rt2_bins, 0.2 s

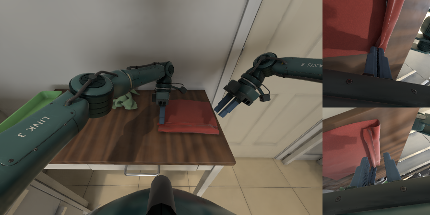R 465 -226 942, -26 59 -77, -96 -8 26, 29. L 476 -3 877, -56 5 -83, -82 7 56, 2. Base. Head 0 42. Camera 113 0 1278, 74 0 -67, 0 -100 0

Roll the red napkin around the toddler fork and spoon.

0 125 129 129 150 116 121 188 128 128 128 128 128 128 248 128 128 128 128 128
